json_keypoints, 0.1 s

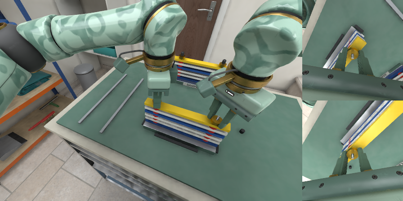R 394 -132 148, 1 0 -100, 77 64 1, 25. L 439 33 146, 1 0 -100, 99 14 1, 25. Base. Head 8 46. Camera 173 12 426, 68 10 -73, 14 -99 0
{"right": {"points": [392.2, -131.6, 267.5, 376.3, -146.4, 147.4, 411.1, -117.3, 147.7]}, "left": {"points": [437.6, 32.9, 266.4, 461.3, 36.0, 146.6, 416.4, 29.7, 146.1]}, "base": [0.0, 0.0, 0.000], "head": [0.143, 0.811]}

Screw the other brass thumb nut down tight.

{"right": {"points": [392.8, -131.9, 267.3, 376.4, -136.0, 147.1, 411.7, -127.6, 147.5]}, "left": {"points": [438.2, 32.6, 266.8, 456.5, 27.2, 147.0, 422.2, 38.8, 146.7]}, "base": [0.1, 0.0, 0.000]}
